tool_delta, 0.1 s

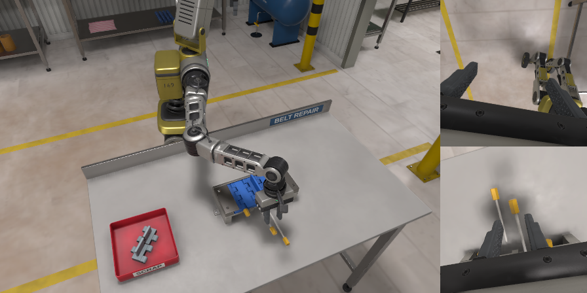R 174 877 539, 7 98 -16, -93 0 -37, 36. L 72 639 1691, 0 100 0, 12 0 -99, 110. Base. Camera 985, 0 71 70, 100 0 0

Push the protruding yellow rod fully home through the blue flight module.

R520505519500507499500 L500500500
